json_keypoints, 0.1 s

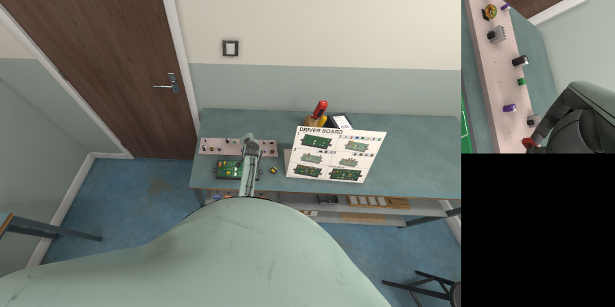R 703 30 70, 34 -37 -86, 78 62 4, 0, tips 19 44 148, 22 67 150, 8 53 76, -14 51 68. Base. Camera 98 16 936, 52 12 -84, 23 -97 0
{"arm": {"points": [661.8, 75.2, 173.1, 695.2, 24.0, 69.3, 710.8, 36.4, 70.1], "thumb": [19.3, 43.6, 148.4], "index": [21.8, 66.9, 150.0], "middle": [8.4, 53.3, 75.8], "ring": [-14.1, 50.9, 67.9]}, "base": [0.0, 0.0, 0.000]}

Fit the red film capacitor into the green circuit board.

{"arm": {"points": [623.8, 73.8, 172.2, 665.4, 29.6, 68.3, 678.4, 44.8, 68.9], "thumb": [20.3, 51.6, 146.2], "index": [22.8, 58.4, 147.2], "middle": [8.4, 53.2, 75.7], "ring": [-14.2, 50.9, 67.8]}, "base": [0.0, 0.0, 0.001]}
